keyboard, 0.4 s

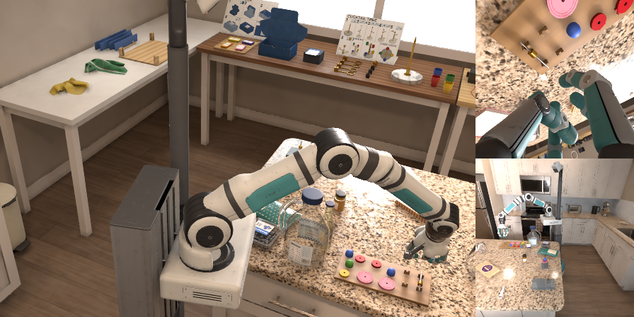R 627 1064 1192, 11 91 40, 35 -41 84, 39, tips 0 28 100, 21 -7 147, 18 24 147, -14 20 147, -21 -7 147. Base. Camera 1204, 2 52 85, 100 -4 0

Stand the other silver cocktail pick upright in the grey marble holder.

> d11 f43 s2 i2 j2 x1
